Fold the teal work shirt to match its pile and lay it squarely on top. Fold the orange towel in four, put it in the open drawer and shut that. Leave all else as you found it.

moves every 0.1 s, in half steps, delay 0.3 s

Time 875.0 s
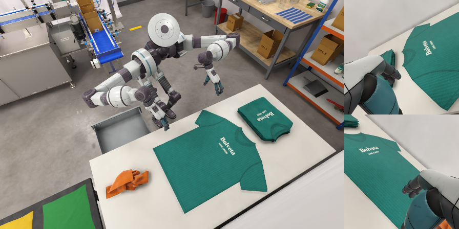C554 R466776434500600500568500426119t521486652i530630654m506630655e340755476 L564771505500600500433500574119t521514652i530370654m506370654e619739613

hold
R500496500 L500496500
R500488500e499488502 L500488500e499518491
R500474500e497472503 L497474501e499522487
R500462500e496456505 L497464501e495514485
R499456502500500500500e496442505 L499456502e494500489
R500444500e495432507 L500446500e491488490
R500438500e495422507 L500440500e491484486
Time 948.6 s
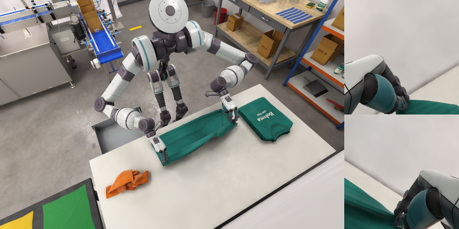C554 R475789371522587456539450423000t521545654i530561655m507563654e356776475 L584759422522587456461550577000t520449654i531441654m505436655e639748551

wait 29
R499500497e495494497 L504498500
R497500496 L508496497
R496500494 L511496496
R496500494 L509496496
R496498494 L511496496
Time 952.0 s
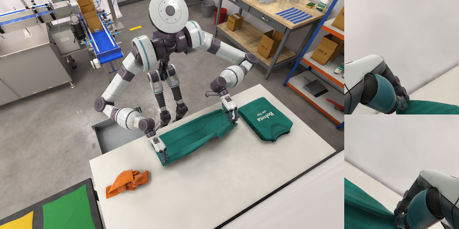C554 R475789371522587456539450423000t521545654i530561655m507563654e356776475 L585759422522587455461550577000t520449654i531441654m505436655e639748552

R496498494 L508496497
L505496498
L503498499
hold
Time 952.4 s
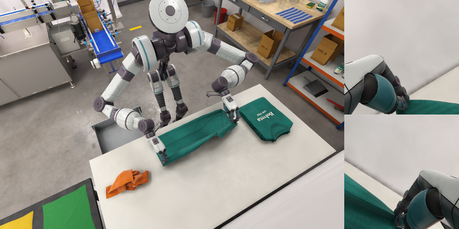C554 R475789369522587456539450423000t521545654i530561655m507563654e355775475 L587758421522587455461550577000t520449654i531441654m505436655e640748552

hold
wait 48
R504508493 L506508492e502494501
R510518485 L514520485
R515530479 L521530479502500501500
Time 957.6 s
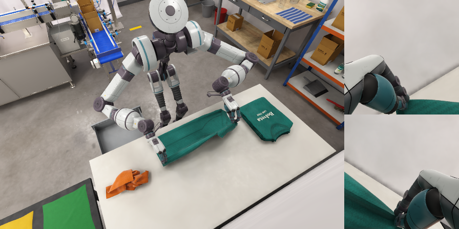C554 R474789369522587456539450423000t521545654i530561655m507563654e355775474 L587758421522587455461550577000t520449654i531441654m505436655e640747552

R518536478 L522540478
R516534477503500499500 L520540479502502501500
R515532479 L517540484502502501500
R510530485502500501500 L513538488502500501500
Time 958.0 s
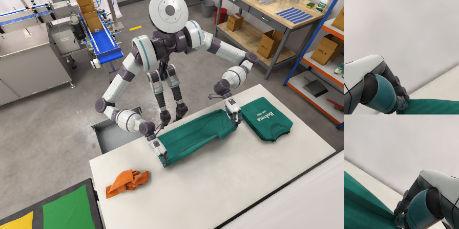C554 R476793366522587456539450422000t521545654i530561655m507563654e358777474 L590762418522587456461549578000t520449654i531441654m505436655e640747553

R507524490 L508534493502500501500
R504514497 L504530500e501506507
R501508503 L502526510e502504514
R494504513 L494522526498500499500e502506523
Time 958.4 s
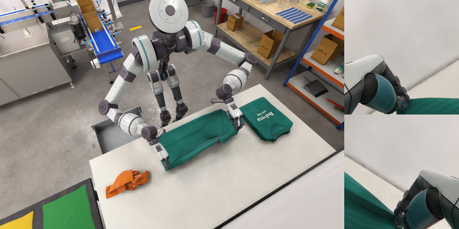C554 R479800362522588457539452422000t521545654i530561655m507563654e363781472 L594771415521588457461547579000t520449654i531441654m505436655e638751553

R489500521498502499500 L485520539496500498500e502508532
R488502528496502498500 L480520548496500498500e504508538
R488502528496500498500 L480518550496500498500e502508537
R491504522496500498500 L482520545496500498500e501508534
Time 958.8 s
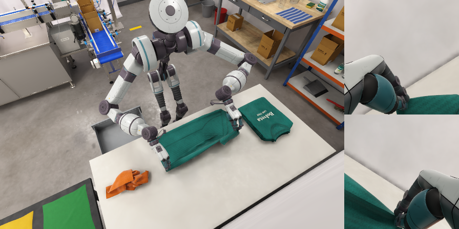C554 R479801363522588457539452422000t521545654i530561655m507563654e363782473 L593776418521588457461548579000t520449654i531441654m505436655e639751556

R491506518496500498500 L482524540496500498500
R492508516496500498500 L484524537
R492508516 L481526538498500499500
R494510517496500498500 L481526538496500498500
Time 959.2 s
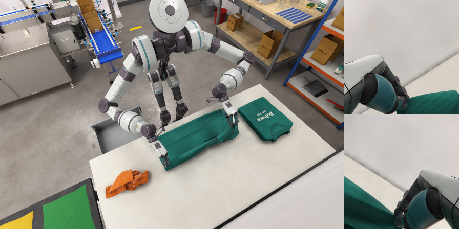C554 R477802368523586454538449423000t521545654i530561655m507563654e360783479 L589780427522586454462551577000t520449654i531441654m505436655e639753563

R495512515 L481528538
R495514515498500499500 L484526532498500499500
R495512511498500499500 L485522526498500499500e497506514
R496512507498500499500 L487520522499500497500e497506510
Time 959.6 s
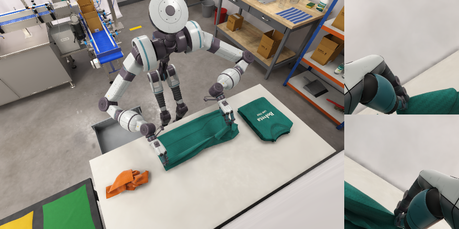C554 R475804371524585453537447424000t521545654i530561655m507563654e359784484 L586785435523585452462553576000t520449654i531441654m505436655e638756569

R498508504 L489514517e498506508
R499502502 Le497504505
L498504504
hold
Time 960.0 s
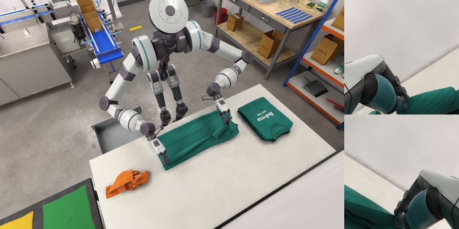C554 R474806373525584452537446425000t521545654i530561655m507563654e358786488 L583789440524584451463554575000t520449654i531441654m505436655e638758573

L500502500
R498502499498500499500
hold
hold
